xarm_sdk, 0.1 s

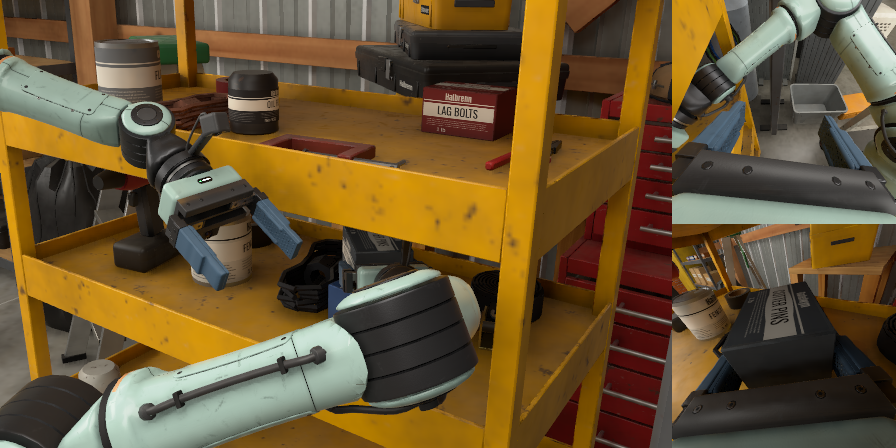R 497 -159 96, 72 66 -21, 67 -74 0, 94. L 207 -173 211, -12 -87 -49, -98 17 -7, 94. Camera -340 -656 504, 78 53 -33, 57 -82 1
right.set_servo_cartesian([497.1, -159.5, 96.2, -179.8, -77.9, 42.2])
right.set_gripper_position(850)
left.set_servo_cartesian([207.4, -173.0, 211.4, -171.5, -60.5, -107.5])
left.set_gripper_position(850)

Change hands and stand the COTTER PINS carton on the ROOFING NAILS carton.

right.set_servo_cartesian([494.9, -162.0, 96.0, -179.9, -78.2, 42.3])
left.set_servo_cartesian([207.6, -173.0, 211.2, -171.5, -60.5, -107.5])
